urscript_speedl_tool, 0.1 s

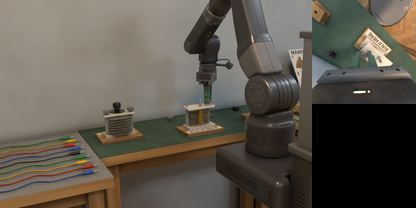R 200 374 1516, 0 100 0, -37 0 -93, 22. Base. Camera 494, -1 25 97, 100 3 0

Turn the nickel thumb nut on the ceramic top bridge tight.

speedl(in_tool([-0.007, 0.004, 0.001, 0.00, 0.00, 1.75]), a=5)
rq_move(168)
set_base([0.000, 0.000, 0.00])
